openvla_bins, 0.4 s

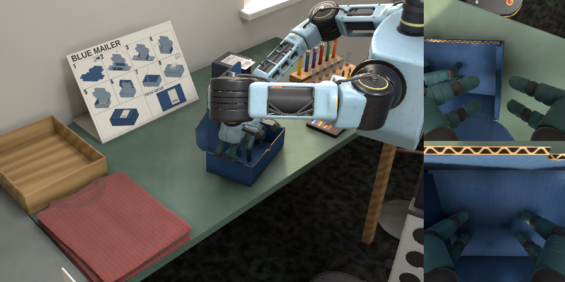R 122 26 1681, 0 81 58, -49 51 -71, 72, tips 19 -43 129, 19 45 129, -19 42 129, -19 -44 129. L 66 41 1525, 7 74 67, -48 61 -62, 34, tips 19 25 110, 19 -25 110, -19 -25 109, -19 25 109. Base. Camera 1807, 0 -82 -58

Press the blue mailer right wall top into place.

128 102 109 129 129 130 221 128 117 130 128 132 130 128 141 130 128 120 130 127 128 129 128 128 128 77 128 128 128 128 128 128 128 128 128 128 128 128 128 128 128
